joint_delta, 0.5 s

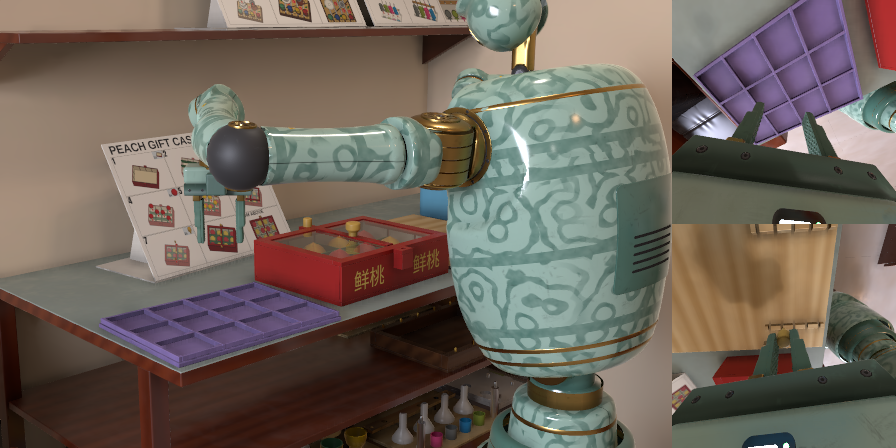R joints 122 64 -103 125 -116 108 -74, 427 -277 158, 0 -1 -100, -98 -17 0, 17. L joints 111 77 -91 114 134 -117 32, 444 389 157, 0 -1 -100, -70 -72 0, 54. Torso joints 225. Base. Camera -762 1310 523, 69 -69 -22, -70 -71 0

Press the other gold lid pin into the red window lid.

R435293576542519465765483 L500500500500500501499500 B500500500
